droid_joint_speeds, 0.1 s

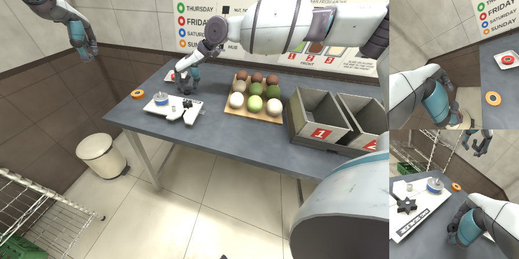R joints -28 110 60 105 110 -48 -20, 735 -345 881, -1 0 -100, 68 74 0, 13, tips 21 34 153, 23 82 155, 9 54 93. L joints 139 24 -87 85 76 -70 42, 881 -51 1036, 1 0 -100, -93 37 -1, 19, tips 24 -30 133, 25 -85 135, 9 -54 93. Torso joints 277. Base. Camera 244 -45 1226, 56 -39 -73, -57 -82 0

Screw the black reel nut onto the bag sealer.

[0.00, 0.00, 0.00, 0.00, 0.00, 0.00, 0.00, 1.00, 0.009, 0.044, -0.007, 0.010, -0.042, -0.015, 0.000, 0.000, -0.031, 0.00, 0.00, 0.00, 0.00, 0.00, 0.00, 0.00, 0.84, 0.000, 0.000, 0.000, 0.000, 0.000, 0.000, 0.000, 0.000, 0.000, 0.000, 0.000, 0.000, 0.00]
